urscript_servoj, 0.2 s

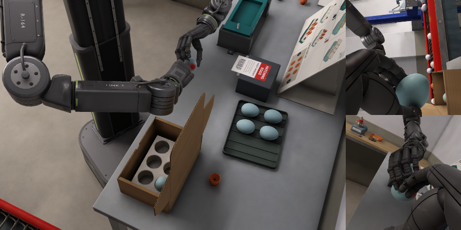R joints 62 32 -88 93 -51 60 113, 357 13 189, -42 23 -88, -28 88 37, 54, tips 12 6 105, 20 73 105, 6 72 105, -9 34 55, -18 33 50. L joints -6 63 -43 129 -39 13 19, 331 87 182, 71 -49 -51, 35 87 -35, 37, tips 13 -14 105, 17 -65 106, 4 -63 105, -10 -57 102, -23 -59 92. Torso joints 902. Base. Camera 922 -400 989, -47 34 -82, 58 81 0
servoj([1.0864, 0.5618, -1.5401, 1.6190, -0.8817, 1.0531, 1.9687]) # right
rq_move(85) # right
set_thumb([0.012, 0.006, 0.105]) # right
set_index([0.020, 0.073, 0.105]) # right
set_middle([0.006, 0.072, 0.105]) # right
set_ring([-0.009, 0.034, 0.055]) # right
set_little([-0.018, 0.033, 0.050]) # right
servoj([-0.1018, 1.1032, -0.7556, 2.2444, -0.6799, 0.2274, 0.3358]) # left
rq_move(137) # left
set_thumb([0.013, -0.014, 0.105]) # left
set_index([0.017, -0.065, 0.106]) # left
set_middle([0.004, -0.063, 0.105]) # left
set_ring([-0.010, -0.057, 0.102]) # left
set_little([-0.023, -0.059, 0.092]) # left
set_torso([0.902])
set_base([0.000, 0.000, 0.0000])

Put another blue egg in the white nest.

servoj([0.9805, 0.5297, -1.4739, 1.5587, -0.7463, 1.1052, 1.8593]) # right
set_index([0.020, 0.072, 0.105]) # right
servoj([-0.2227, 0.9944, -0.7177, 2.1987, -0.7086, 0.3920, 0.1608]) # left
rq_move(186) # left
set_thumb([0.013, -0.025, 0.103]) # left
set_index([0.017, -0.056, 0.104]) # left
set_middle([0.004, -0.060, 0.105]) # left
set_base([0.000, 0.000, -0.0003])
